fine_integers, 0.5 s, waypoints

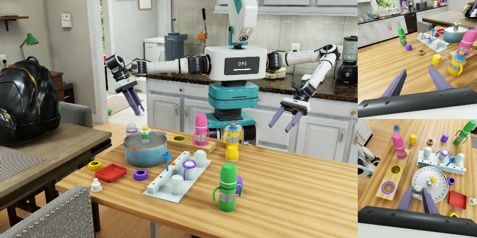R 318 -589 207, 29 40 -87, 82 -58 1, 32. L 544 28 156, 40 -75 -53, -88 -47 0, 75. Base. Camera 1865 -760 715, -92 22 -33, 23 97 0
31785,-58937,20710,-25166,-13045,-6734,3185,54372,2756,15557,20435,-12243,11308,7504,0,0,0

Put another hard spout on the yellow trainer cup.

35897,-41301,26967,-22845,-15789,-6182,2347,54366,2730,15581,20434,-12244,11310,7504,13,0,1
